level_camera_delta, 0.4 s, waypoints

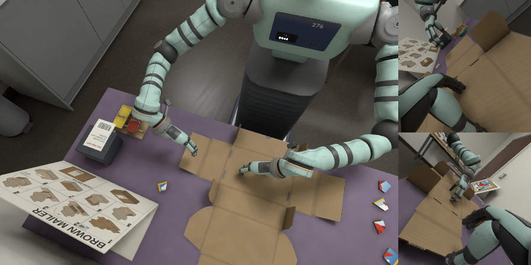R -87 776 290, 18 97 -15, 76 -24 -60, 60, tips 13 3 104, 18 75 105, 3 76 105. L 153 836 210, -2 100 0, 100 2 -10, 77, tips 12 6 104, 18 -84 105, 4 -84 105. Base. Camera 850, -5 91 41, 100 6 0

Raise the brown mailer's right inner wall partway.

R499536500496500495500t500500500i500500500m500500500 L501509500501500498499t502499501i500500500m500499501 B500500500
